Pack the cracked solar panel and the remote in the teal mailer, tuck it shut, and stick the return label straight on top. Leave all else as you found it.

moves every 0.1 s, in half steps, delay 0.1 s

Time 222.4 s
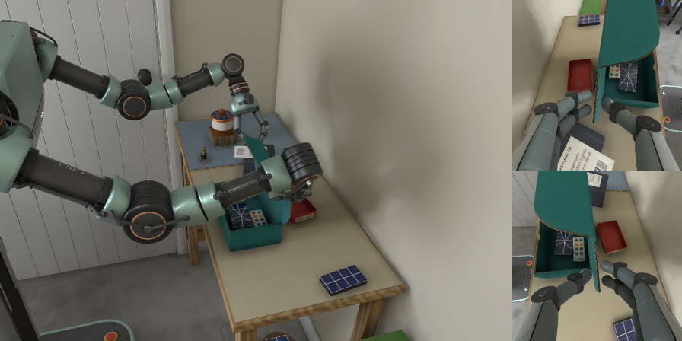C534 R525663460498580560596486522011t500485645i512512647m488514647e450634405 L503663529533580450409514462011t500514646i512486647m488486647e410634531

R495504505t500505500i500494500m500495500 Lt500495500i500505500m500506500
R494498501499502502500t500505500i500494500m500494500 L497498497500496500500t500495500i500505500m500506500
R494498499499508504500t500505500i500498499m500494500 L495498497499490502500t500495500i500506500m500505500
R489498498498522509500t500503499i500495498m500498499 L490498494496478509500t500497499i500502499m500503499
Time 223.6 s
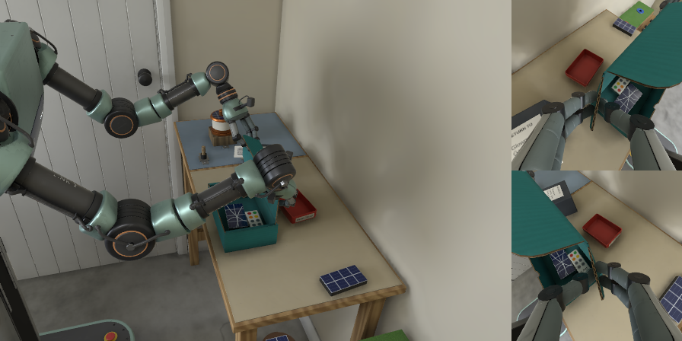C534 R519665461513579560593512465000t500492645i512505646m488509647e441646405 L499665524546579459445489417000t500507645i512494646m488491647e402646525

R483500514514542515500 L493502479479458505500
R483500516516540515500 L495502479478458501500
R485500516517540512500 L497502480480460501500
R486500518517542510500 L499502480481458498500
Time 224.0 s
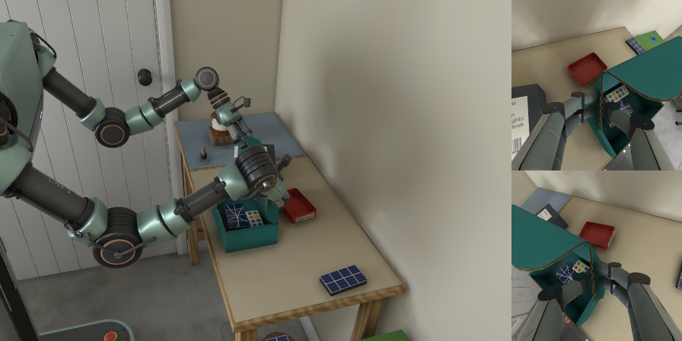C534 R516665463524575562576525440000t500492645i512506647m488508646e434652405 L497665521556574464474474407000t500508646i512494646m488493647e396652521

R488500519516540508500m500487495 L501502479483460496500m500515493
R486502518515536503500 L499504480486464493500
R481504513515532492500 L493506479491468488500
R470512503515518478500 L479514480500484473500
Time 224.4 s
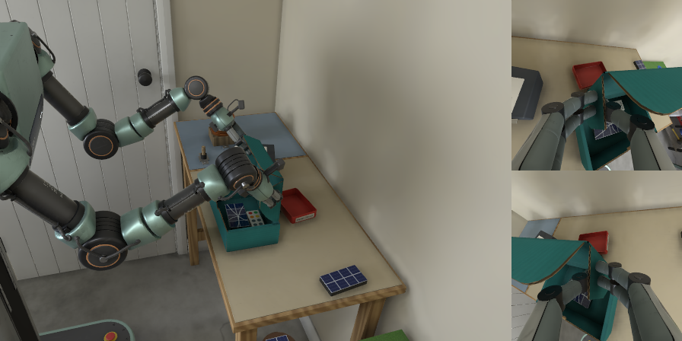C534 R514665466539570560555535424000t500490646i512506647m488507646e424657408 L497665518568569474500465406000t500509646i512494646m488493646e390658512

R462520495514502464500 L467522481509498461500
R459526492512494458500 L461528483514504457500t500481490i500510496m500515494
R461530493512492456500 L465532484517506459500
R465536492513492454500 L468538485516508457500
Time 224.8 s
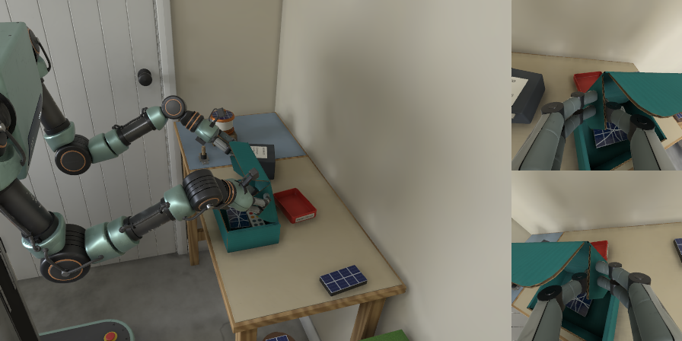C534 R507669464557551564560527425000t500490646i512506646m488507646e405666406 L490668515585550482495473404000t500509646i512493646m488492646e373666502

R468538494512494456500 L470542487514506457500
R472540496510496458500t500518491m500489496 L474544488513506460500
R477538497511496462500 L479542489513504462500
R481536498510496467500 L484538492512504466500
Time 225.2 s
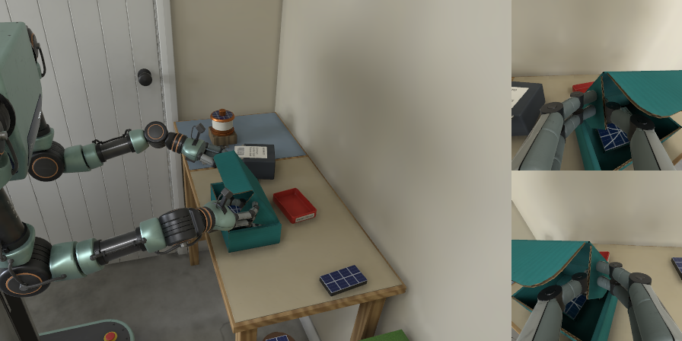C534 R500675461568525569569512428000t500491646i512507646m488507646e387669399 L484675513596524483486488402000t500509646i512493646m488492646e355669498

R485532499507496471500 L488536493510504473500
R487530499508498473500 L492532494508502475500
R490528500508498475500 L492532494509502477500
R490528500506496476500 L492532494509504477500
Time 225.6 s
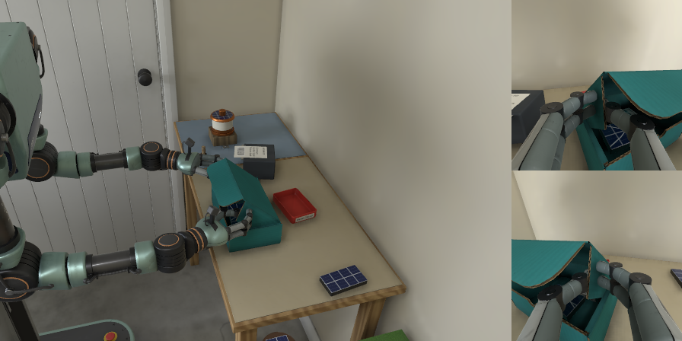C534 R497681460571505570570502429000t500491646i512507646m488507646e381669395 L481681512599504485485498401000t500509646i512493646m488492646e348669497

R492528502506496476500 L494532493508504475500
R494526501505498478500 L497528497507502478500
R496514501503500485500 L500518498505500488500
hold
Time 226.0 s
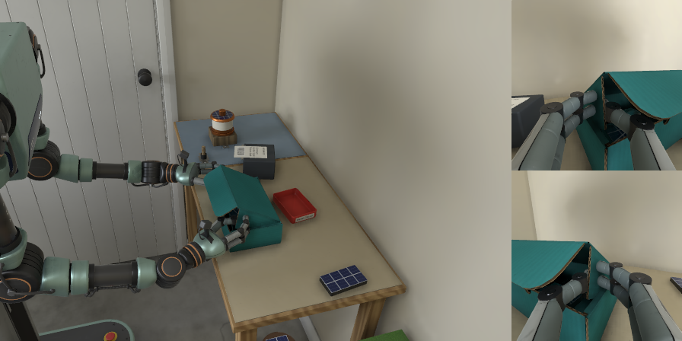C534 R496686460570490570570495429000t500490646i512507646m488507646e382669395 L480686512598489484485506401000t500509646i512493646m488492646e349669499

hold
R501492504496496507500t500517491i500488495m500490496 L503496497498504509500t500483491i500510497m500513495
R505482505492496516500t500508496i500494498m500495498 L506486499497504519500t500492496i500504499m500506498
R506476507491496521500t500499500i500500501m500500499 L508480498496504524500t500501500i500500499m500500499
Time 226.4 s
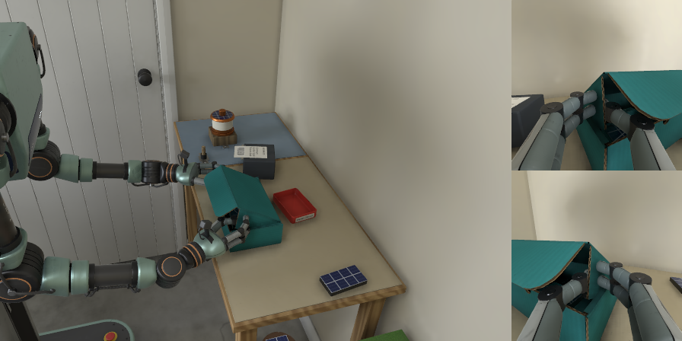C534 R496686460570494571571496429000t500491646i512507646m488507646e382669395 L480685512598493484484504401000t500509646i512492646m488492647e349669499

R506474507491496521500t500498500i500502500m500502500 L508480498496504524500t500502500i500498500m500499500
R508472508489496523500t500497500i500503500m500502500 L508478500494504526500t500503500i500498500m500497500
R510474506489496523500t500496500i500503499m500503500 L511478503494504526500t500503500i500497500m500497500
R511474503489498523500t500491500i500508499m500509500 L512476505496502526500t500509500i500491500m500491500
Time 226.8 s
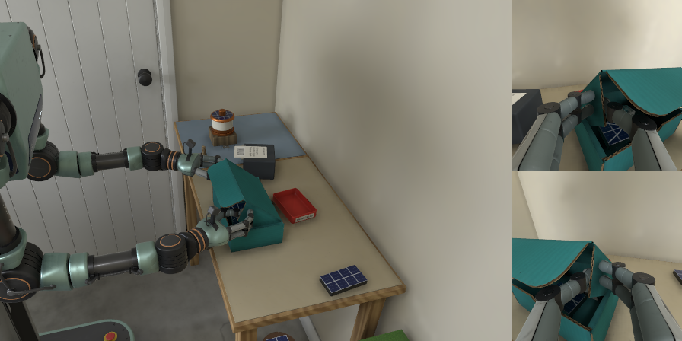C534 R498680461569510572572503431007t500488646i512511647m488511647e382669395 L482681512598510482482497402006t500512646i512489646m488489647e349669498

R509482502492498516500t500490499i500513499m500513499 L507482504497500519500t500511499i500486500m500486499
R504490501496500507500m500511500 L503490503498500509500m500489499
R497498497t500496500i500505500m500505500 L496496499i500496500m500496500
R491496496m500500501 L491496496
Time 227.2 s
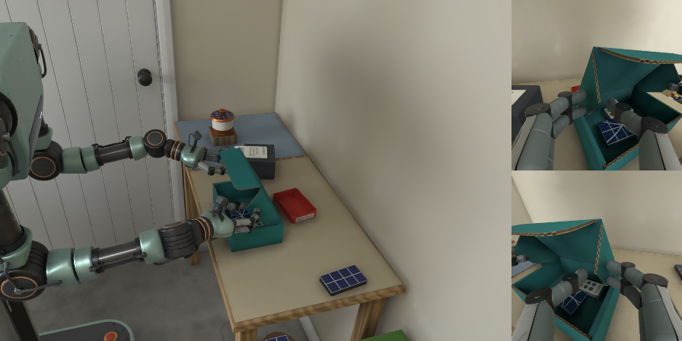C534 R500678462567520572572507431028t500478645i512523646m488523646e385669396 L483678513596520481482493402028t500522646i512476646m488477646e352669499

R473492492m500499500 L473492492
R453488485 L454488487
R449486484 L449486484
R460488487 L460488487
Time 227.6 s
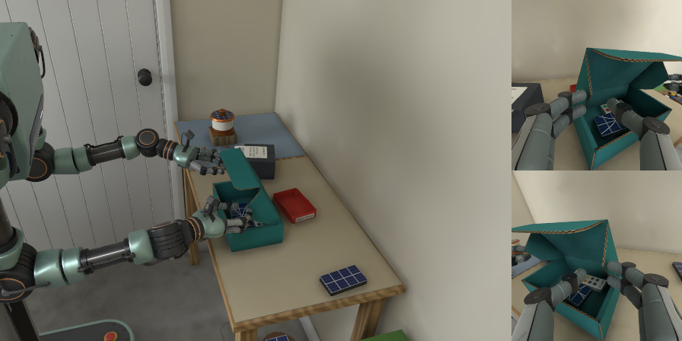C534 R493677459567520572572507431029t500477646i512523646m488522646e379669394 L476677511596520481482493402028t500523645i512478646m488478647e346669497

R480494493i500499500 L478494493
hold
R500500500
hold
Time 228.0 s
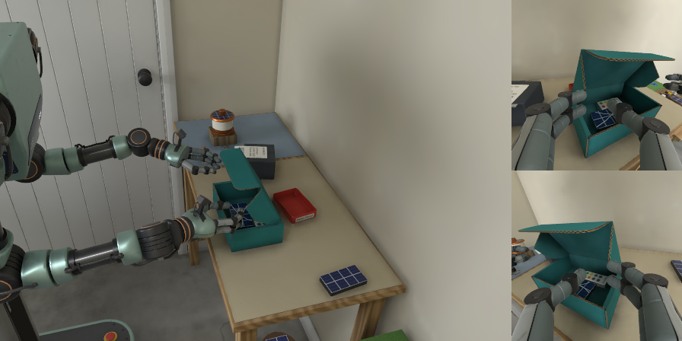C534 R489676458567520572572507431028t500477646i512522646m488522646e374669393 L473676510596520481482493402028t500523645i512478646m488478647e341668495

Rt500499499i500501500m500501500 Lt500499500m500501500
R499496488t500491499i500509500m500509500 L492496508t500495500i500508500m500505500
R504494472t500484500i500516500m500516500 L487494524i500509500
R507484461498496500500 L491494546500502502500t500495500i500504500m500505500
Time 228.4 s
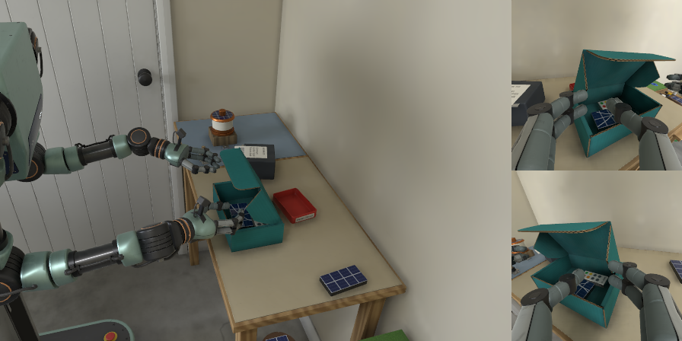C534 R489675456567520572572507431038t500472645i512527646m488527647e374669392 L472676511596520481482493402023t500520645i512481646m488480647e341668496

R510472458494490499500 L499492562499504506500t500495500i500504500m500505500
R511452479487478499500 L523496570499508515500t500498500i500499500m500502500
R508430515479464497500 L557500566499514523500t500492497i500507498m500506498
R507420535474456496500 L583500562498514527500t500499500i500501500m500501500
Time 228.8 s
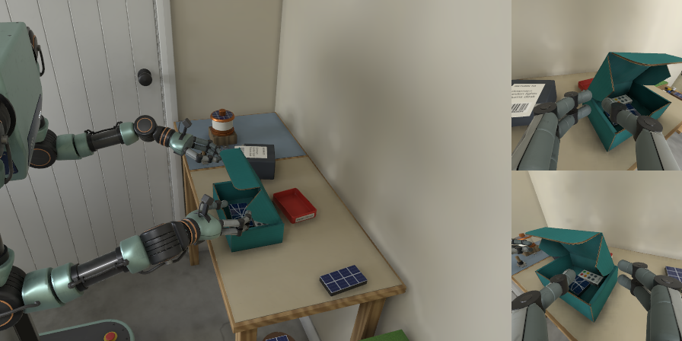C534 R491668451558525578580502440059t500461646i512537646m488538646e383668378 L475675524593527476477491403014t500516645i512485646m488485646e342669514

R507420544472454496500 L591500554499514529500t500493497i500506498m500506498
R509432547472452496500 L591494535497512530500t500487494i500510496m500511496
R510446551472452496500 L590484515495508530500t500499500i500501500m500501500
R511462555472452495500 L591476494493504529500t500498500i500502500m500502500
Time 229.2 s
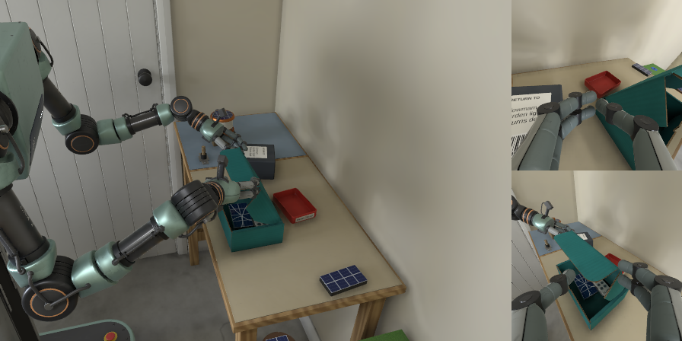C534 R493653461530541586596490472060t500461646i512538646m488538646e407666383 L495676534582545466470483406000t500505641i512493643m488493644e369663528

R517480562470454495500 L593472477491500529500t500509504i500494503m500494503
R522494565470454497500 L585476461492498527500t500507503i500495502
R525502568472454496500 L574480447494496526500
R518506557476462496500 L556494433496496524500
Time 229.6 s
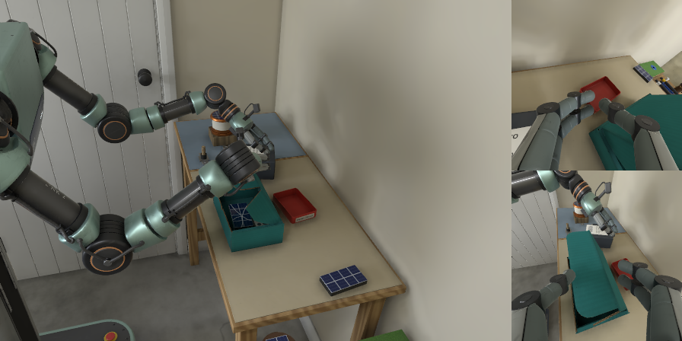C534 R497650475501559581598485510060t500461646i512538646m488538646e428656404 L514671528571559462475470408007t500513645i512488646m488488646e396651526

R509502539483474496500 L538504419499498521500
R503500520491486498500 L521514408500500518500
R499498506 L513520402502500516500
L508520414503500514500
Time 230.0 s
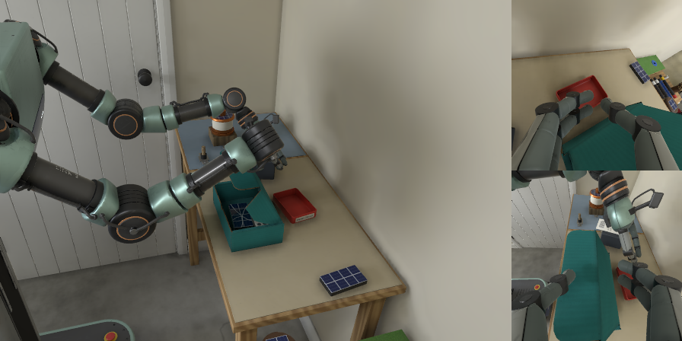C534 R500651483488567573594485529060t500461646i512538646m488538646e438645416 L522674510561569461481465408009t500514645i512487646m488487647e408642515

R500498498500500500500 L504514439502500510500
L500508467
hold
L496498499500500500500
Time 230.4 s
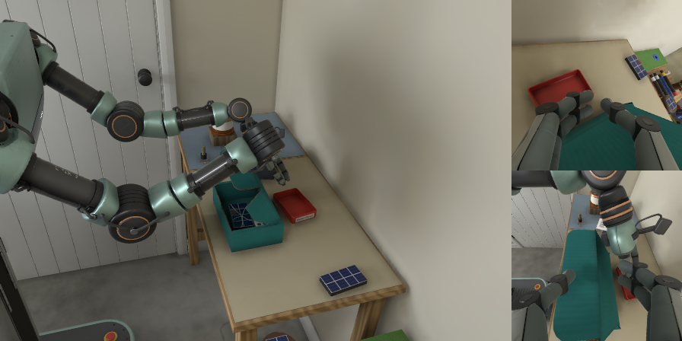C534 R500651482488567573594485529060t500461646i512538646m488538646e438645416 L524677499557573463483466408009t500514645i512487646m488487647e412639507

hold
L498496499
hold
R498502499 L498500500t500495500i500504500m500505500
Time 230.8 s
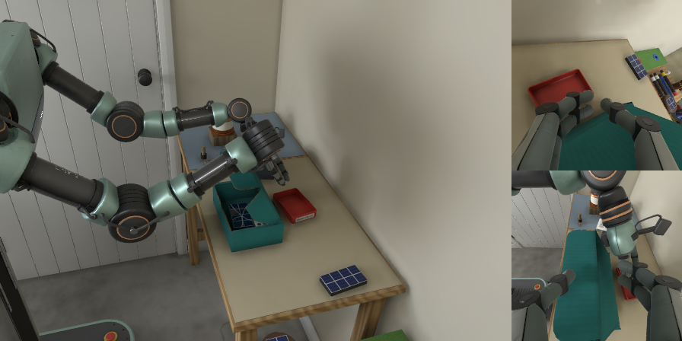C534 R500651483488567573594485529060t500461646i512538646m488538646e438645416 L524677499557573463483466408009t500514645i512487646m488487647e412639507

R496510499 L494508499500498500500
R493522498 L489516498t500495500i500504500m500505500
R486530495500502498500 L487524497t500495500i500505500m500505500
R480536493 L487530497t500496500m500504500
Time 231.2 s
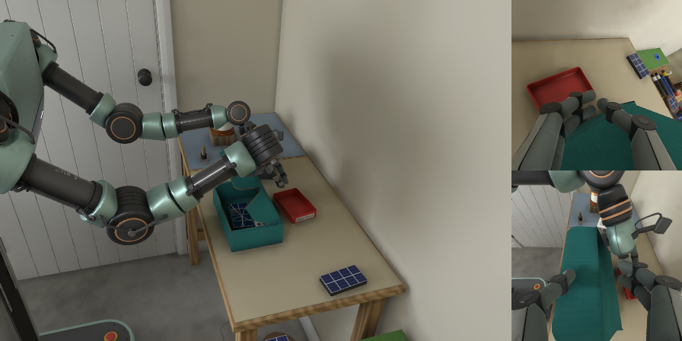C534 R499655482488567573595485529060t500461646i512538646m488538646e437646415 L523680498557573463484466407000t500509645i512491646m488492647e411640507

R473536492500500498500 L486532495t500499500i500501500m500502500
R471534493499500496500 L489530497t500491496i500507497m500508497
R473534492501500496500 L486530495t500480488i500515492m500516491
R476534494 L487526497t500472480i500523487m500524486
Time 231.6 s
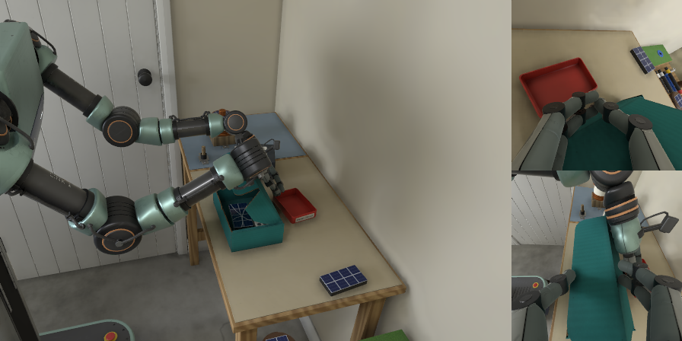C534 R494663480491567573594483528060t500461646i512538646m488538646e430652414 L521687498557574463484466407000t500504644i512496646m488496646e409643506

R480530495501500498500 L489520497t500479487i500516491m500518490
R487524497501500496500 L491514498t500487492i500510495m500511494
R493526498501500496500t500501500 L494508499t500495497i500504498m500505498
R498528500m500498501 Lt500501500i500499500m500501500
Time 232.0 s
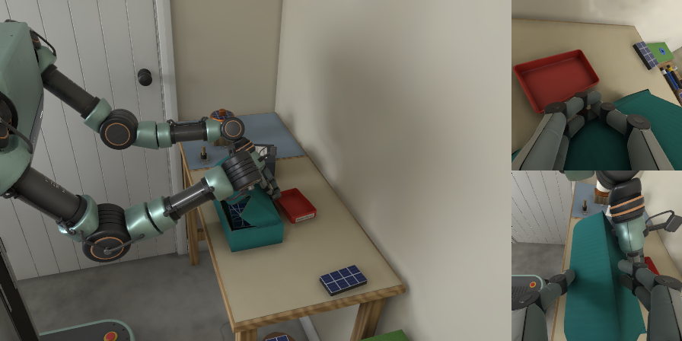C534 R491669479492567574594480528062t500460646i512538646m488539646e424656412 L519692497557573463484466407000t500500642i512498644m488499645e407645505

R504534501 L496500499t500504501i500497501m500498501
R509536502500500498500
R513532503t500504499i500498500m500497499 Li500498501m500498500
R513526503t500507499i500496500m500495499
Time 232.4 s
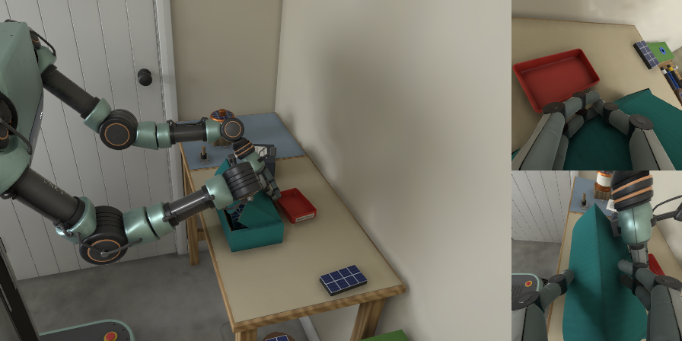C534 R492676480493567574593478528063t500459646i512538646m488541647e423657411 L519692497557573463484466407000t500504643i512496645m488497646e407645505

R511522503500502500500
R506524501 Lt500502501
R500524498
R496522499
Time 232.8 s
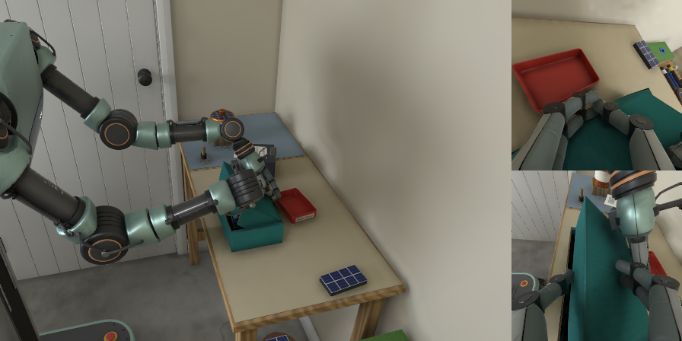C534 R494680480494566575593477528060t500460645i512534646m488541646e424657411 L519692497557574463484466407000t500504643i512495646m488497645e407645505

R496522499 Lm500498501
R495522497498500500500t500504500m500495500
R495522497500500500500t500503500i500501500 Lt500502500
R493518498500502500500m500496501
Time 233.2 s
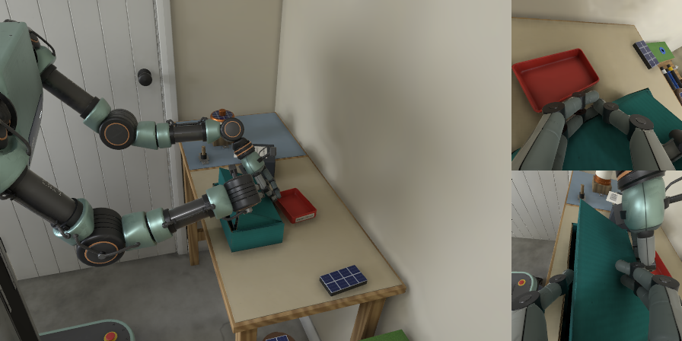C534 R493683480495566575593475528061t500460645i512534646m488542646e422658411 L518692497557573463484466407000t500504643i512495646m488496646e407645505

R491514496500500498500m500495501 Li500501500
R488512495500496500500t500507499i500499500m500493500
R492510492496486509500
R498508490492478518500 Lm500499500
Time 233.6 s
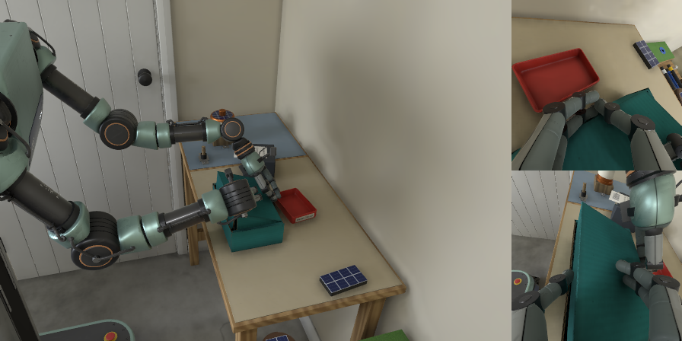C534 R491685479495565576592473529063t500460645i512534646m488546646e419659410 L518692497557574463484466407000t500505643i512495646m488496646e407645505

R504506491488474526500 Lt500500501m500501500
R505510495486476528500 L498500500498500500500t500499501
R508512498485482530500t500507499i500499500m500488500
R508514498482488529500t500509499i500498500 Lt500499500i500501500
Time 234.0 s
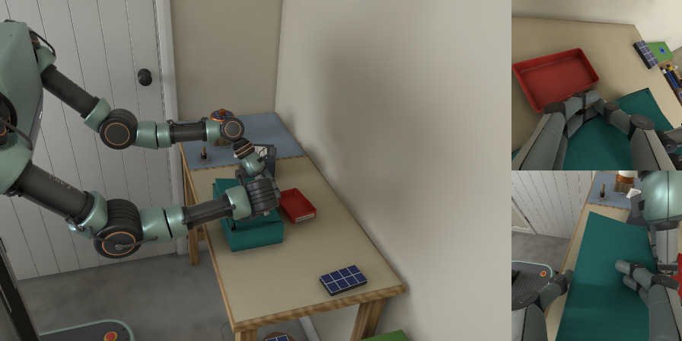C534 R492686478472568568588489546064t500459645i512534646m488545646e432652411 L518692497557573463484465408000t500505644i512495646m488496646e407645506

R504508499488494519500i500497500m500488500
Rt500496501i500505501m500497501
Rm500498501
Ri500505500 Lt500499500
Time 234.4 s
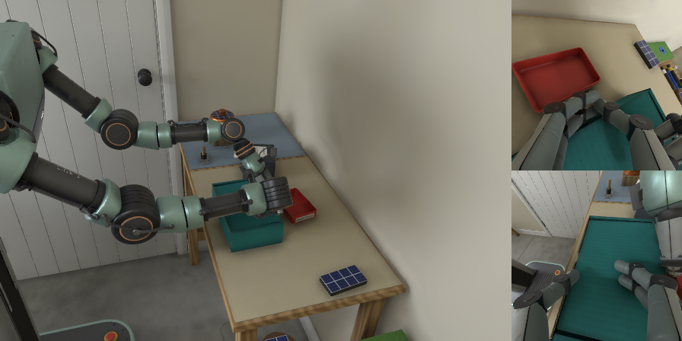C534 R494687478463568563587501550055t500465645i512535647m488539646e440644414 L519693497556574462484465408000t500505644i512495646m488496647e407645506

hold
Rt500501500i500499500m500498500 Lm500502499
R496494499t500505500i500495500m500495500 L502490501t500501500i500499499m500500499
R496484499m500495500 L505478503t500509501i500492500m500492500
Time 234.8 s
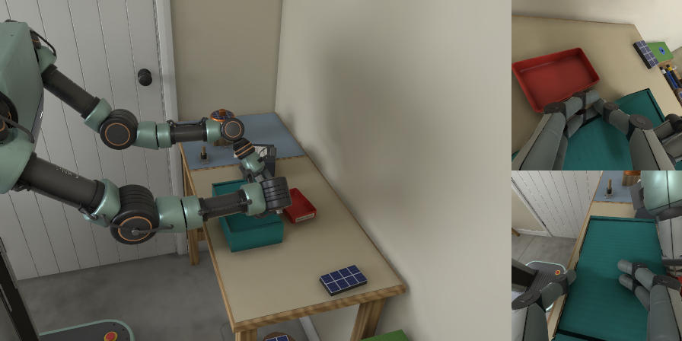C534 R493687478463568563587501550059t500462646i512537647m488540647e440644414 L519692497557573462484465408000t500505644i512495646m488496646e407645506

R505470488502504501500t500505500i500495500m500495500 L504462507504502499500t500517501i500485500m500484500
R518460473509512502500t500505500i500495500m500495500 L501452514509504496500t500517501i500484501m500483501
R532464447519524502500t500505500i500495500m500495500 L488452528520508491500
R547474423527536502500t500505500i500495500m500495500 L469464543532516488500m500494500
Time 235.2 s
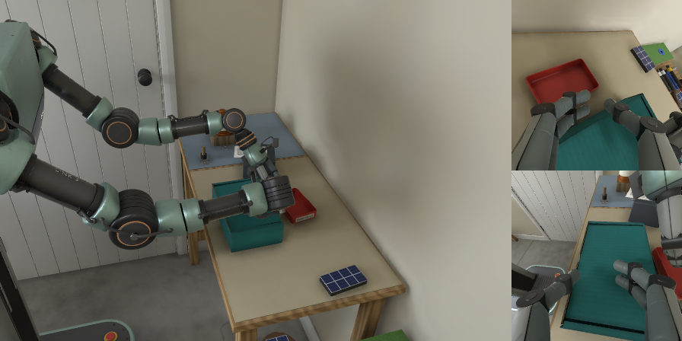C534 R496681474466565568590501544046t500469646i512531647m488534647e440645411 L520684500558574465481471406023t500521645i512481646m488481647e408644506

R545482423527536502500t500506500i500495500m500495500 L455470552542520486500
R533488442521526501500t500506500i500495500m500495500 L449472560547522482500
R517492469512516499500t500506500i500495500m500494500 L448476564547524482500
R506496490t500506500i500495500m500494500 L448480566547524482500
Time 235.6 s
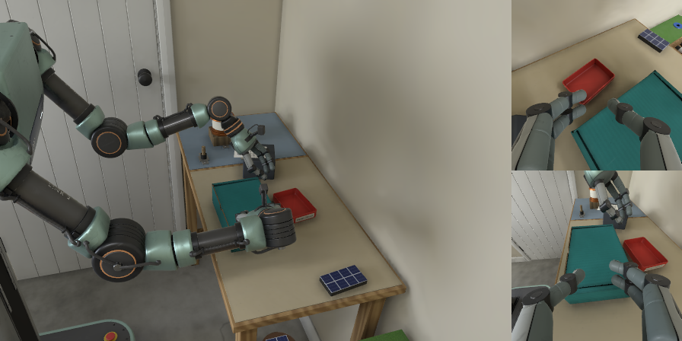C534 R506678460483552584597496523034t500476646i512525647m488528647e438650395 L510678512562576480465504406029t500524645i512477647m488477647e400651505

Rt500506500i500495500m500494500 L448486566547524482500
Rt500506500i500495500m500494500 L447492562547522482500
Rt500506500i500495500m500494500 L447500562547522480500
Rt500506500i500495500m500494500 L447506562547524482500
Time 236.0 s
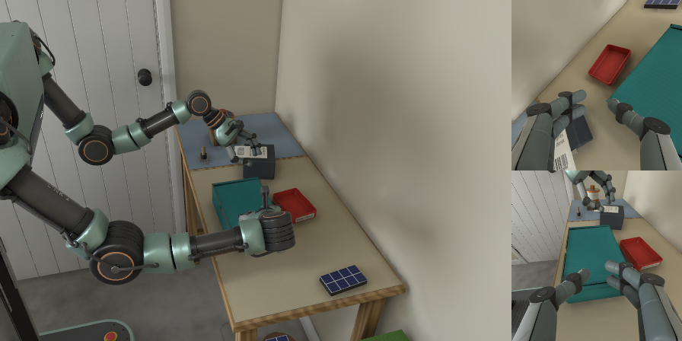C534 R506678459484551585598495521020t500483646i512519647m488521647e437650393 L499675526570571495453541422029t500524645i512477647m488477647e388659506

Rt500506500i500495500m500494500 L447514562547524482500
Rt500506500i500495500m500494500 L447520562547522480500
Rt500506500i500494500m500494500 L448528564547522482500
Rt500505500i500494500m500494500 L448532564547524482500
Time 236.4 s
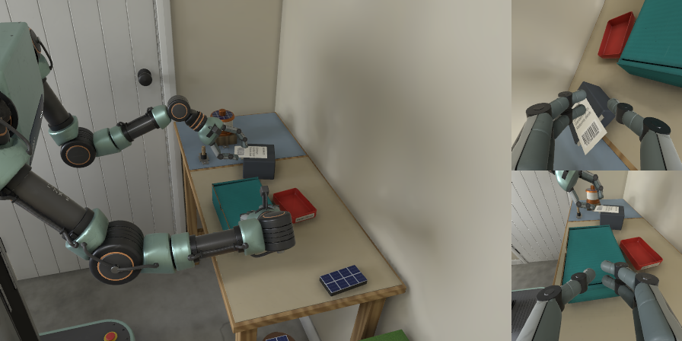C534 R506678459484551585598495521006t500490646i512513647m488514647e437650393 L488679540579561506449571451029t500524645i512477647m488477647e372666513

Ri500494500m500494500 L447534562547524480500
Ri500494500m500494500 L447536562547522480500
Rt500502499i500499499m500498499 L456532554539518484500
Rt500510495i500493496m500493496 L468520539528512489500
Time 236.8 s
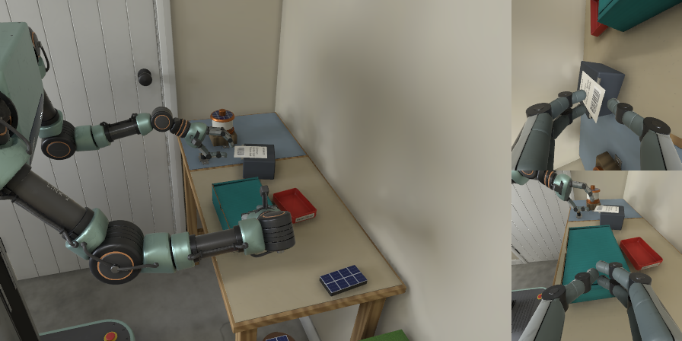C534 R506678459484551584598495521000t500494646i512506647m488507647e437650393 L477686554588547510455588488029t500524645i512477647m488477647e352667524

Rt500520488i500485492m500485492 L482508521517508494500
Rt500528481i500477488m500478488
Rt500520487i500483492m500483492 L498500500
Rt500512492i500490495m500490495 L500498498
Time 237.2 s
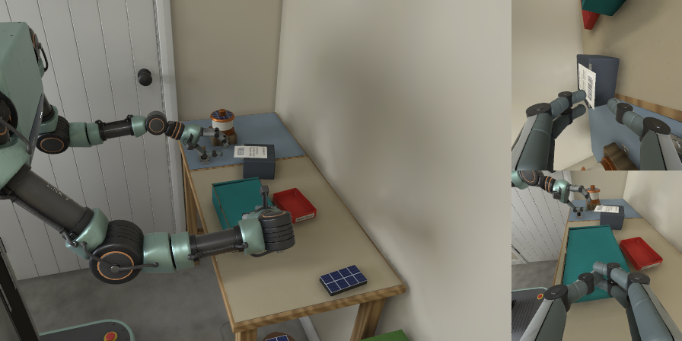C534 R506678459484551584598495521000t500501642i512502644m488503645e437650393 L474688558590542510458591500029t500524645i512477647m488477647e345665530

Rt500505497i500496498m500495498
Rt500499500i500501500m500501500
Rt500497501i500503501m500503501
Rt500497501 L500496498
hold
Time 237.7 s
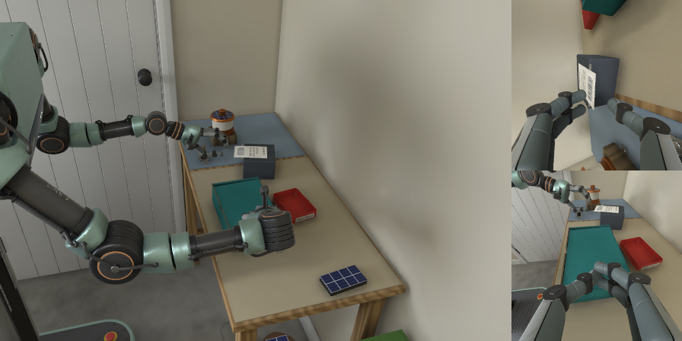C534 R506678459484551584598495521000t500498643i512505646m488505646e437650393 L475688558590542510458591499029t500524645i512477647m488477647e345665529

Rt500498500
L498498499
hold
L500498500t500495500i500506500m500505500
L508500500
L519504502t500495500i500506500m500505500
L532508505t500495500i500506500m500505500
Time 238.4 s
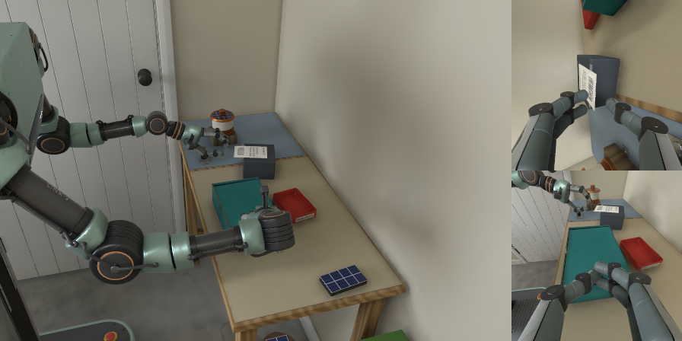C534 R506678459484551584598495521000t500497643i512505646m488505646e437650393 L475688558590542510458591499023t500520645i512481647m488480647e346666529

L538512505t500495500i500506500m500505500
L538510505t500495500i500506500m500505500
L532506505t500495500i500506500m500505500
L517502502t500495500i500506500m500505500
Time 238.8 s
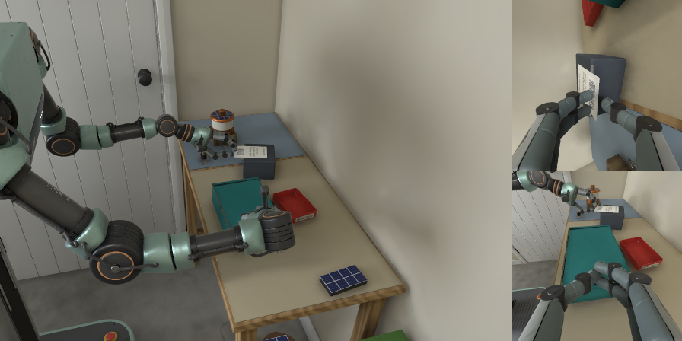C534 R506678459484551584598495521000t500497643i512505646m488506646e437650393 L484691559590542510458591499011t500515645i512488647m488486647e355666528

L504500499t500495500i500506500m500505500
Rt500500501m500499500 Lt500495500i500502499m500505500
L498496499t500501500i500501499m500505500
L500482500t500498499i500504498m500501499
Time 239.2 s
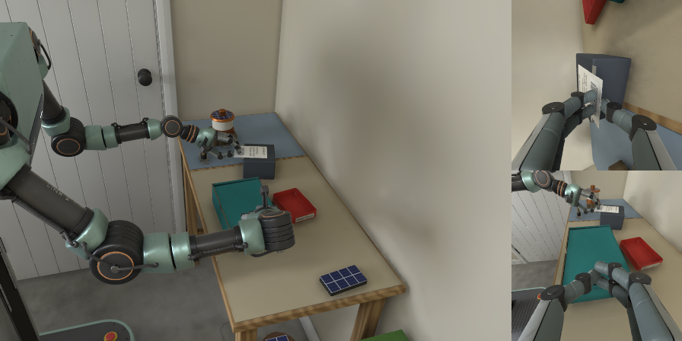C534 R506678459484551584598495521000t500497643i512505646m488506646e437650393 L486691560590542510458591499001t500510646i512492648m488492647e358666527

Ri500499500 L500468500t500495497i500507497m500502498
L498456500t500491496i500508497m500504497
L496448499m500505498
L496436499
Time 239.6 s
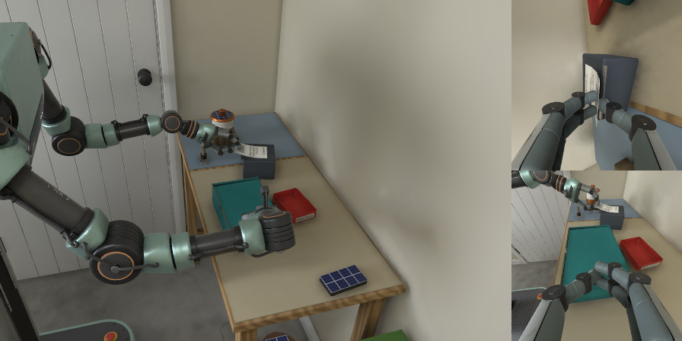C534 R506678459484551584598495521000t500497644i512505646m488505646e437650393 L487686560590542510458591499000t500508645i512495646m488494646e358665528

Rt500501500 L497432495500502500500
L500440484500510500500
L505454468500520498500
L508474449500532498500
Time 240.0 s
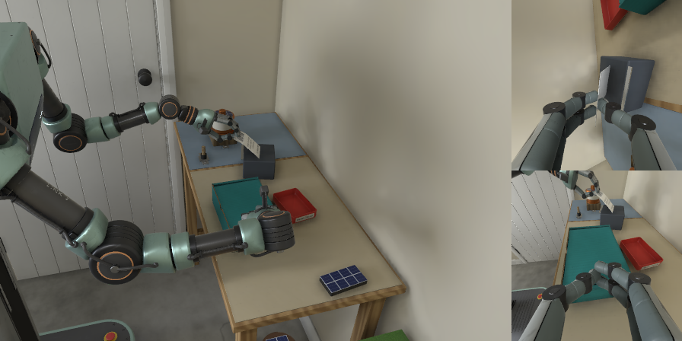C534 R506678459484551584598495521000t500497644i512505646m488506646e437650393 L486673558590542508457590501000t500508645i512495646m488494646e358664532

L508492432500542500500
L508498424500546500500
L509500420500548500500
L511502419500550500500
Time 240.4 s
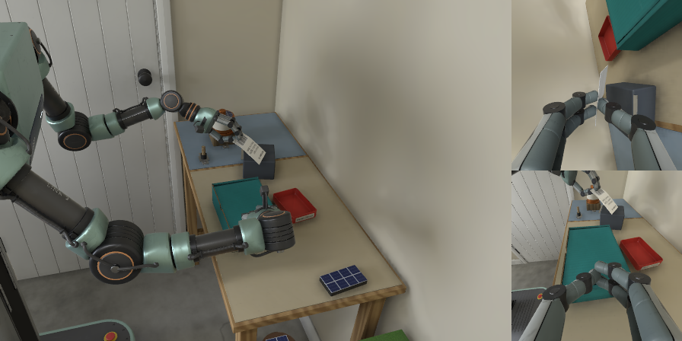C534 R506678459484551584598495521000t500497644i512505646m488506646e437650393 L488670544589542482460591512000t500508645i512495646m488494646e362663532

L511502419500550500500
L510502421500548498500
L510502423500548498500
L512500421500550500500
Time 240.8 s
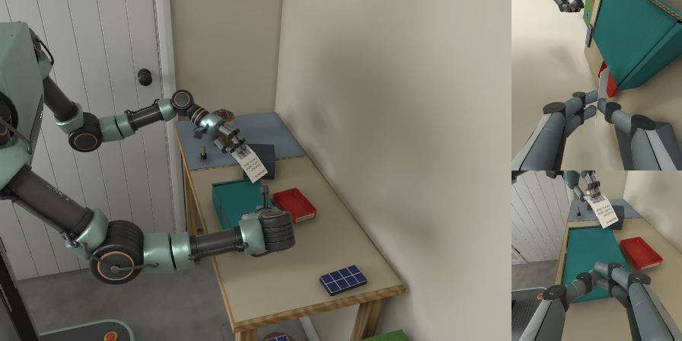C534 R506678459484551584598495521000t500497644i512505646m488506646e437650393 L491671526577542451467591526000t500508645i512495646m488494646e372662529

L511500419500550500500
L511502419500548500500
L513506425500544502500
L509514442505536503500
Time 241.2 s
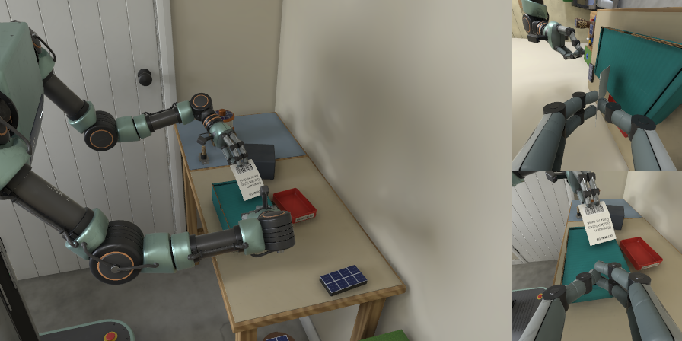C534 R506678459484551584598495521000t500497644i512505646m488506646e437650393 L493672508554541426479591536000t500508645i512495646m488494646e387657524

L504526458509528504500
L498538482512514505500
L496544499514504505500
L495538505513500503500
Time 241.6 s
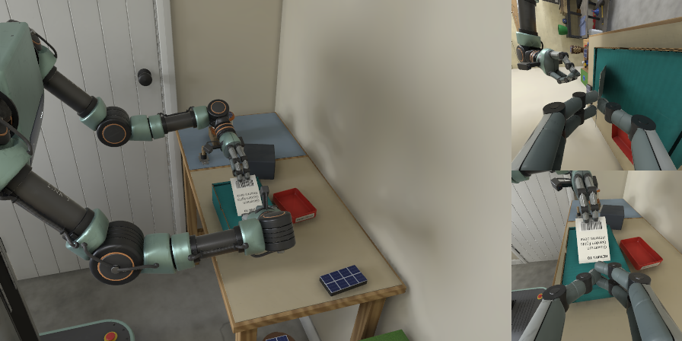C534 R506678459484551585598495521000t500497644i512505646m488506646e437650393 L495678498536547419485588544000t500508645i512495646m488494646e397651521

L497524505509500502500
L497512503504500501500
hold
L498498500
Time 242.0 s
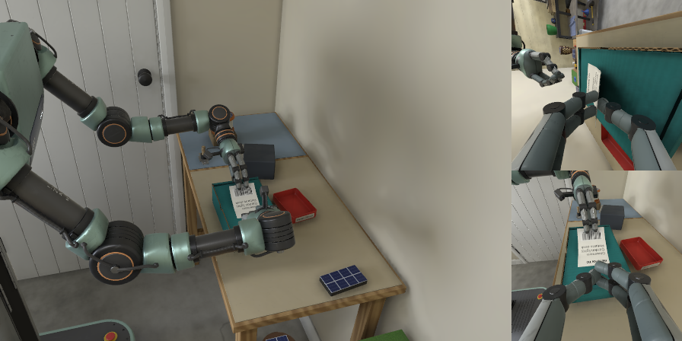C534 R506678459484551584598495521000t500497644i512505646m488506646e437650393 L494684499535553422484585550000t500508645i512495646m488494646e397651520

hold
R497498503
R494500516
R487504532
